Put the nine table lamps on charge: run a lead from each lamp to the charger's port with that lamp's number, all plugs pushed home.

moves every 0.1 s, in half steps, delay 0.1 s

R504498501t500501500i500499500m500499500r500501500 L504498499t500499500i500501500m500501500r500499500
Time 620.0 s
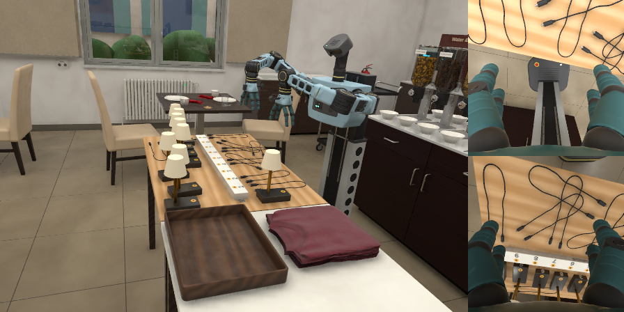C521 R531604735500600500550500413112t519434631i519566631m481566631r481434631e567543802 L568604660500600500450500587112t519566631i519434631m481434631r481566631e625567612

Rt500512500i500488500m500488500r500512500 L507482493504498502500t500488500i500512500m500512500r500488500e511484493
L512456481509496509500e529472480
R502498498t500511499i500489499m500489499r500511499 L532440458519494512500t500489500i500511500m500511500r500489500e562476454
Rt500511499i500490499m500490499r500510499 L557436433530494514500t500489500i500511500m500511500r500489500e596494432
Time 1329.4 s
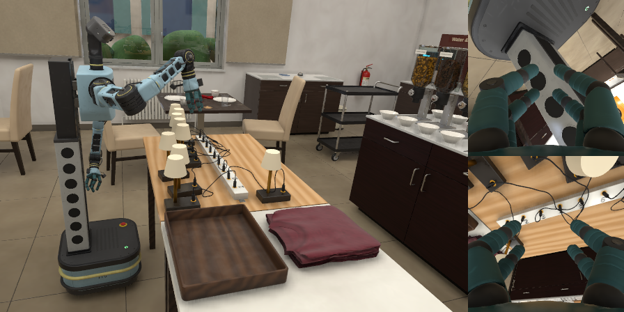C521 R465586618526596500500500600059t518462631i519537631m481537631r481462631e407571569 L297748718518563425581447475017t519517631i519483631m481484631r481517631e301638757

hold
hold
hold
hold
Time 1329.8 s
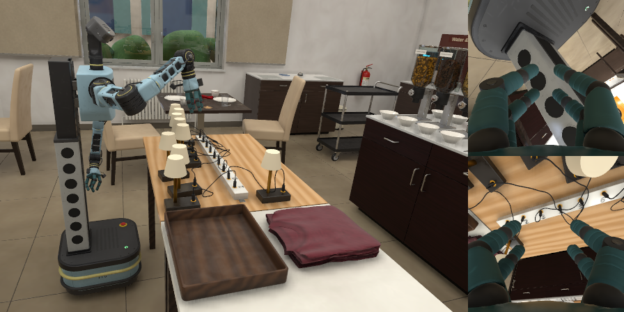C521 R465586618526597500500500600059t518462631i519537631m481537631r481462631e407571569 L297748718518563425581447475017t519517631i519483631m481484631r481517631e301638757

hold
hold
hold
hold
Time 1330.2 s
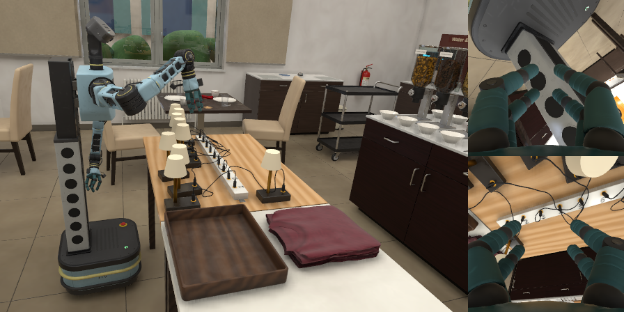C521 R465586618526597500500500600059t518462631i519537631m481537631r481462631e407571569 L297748718518563425581447475017t519517631i519483631m481484631r481517631e301638757

done
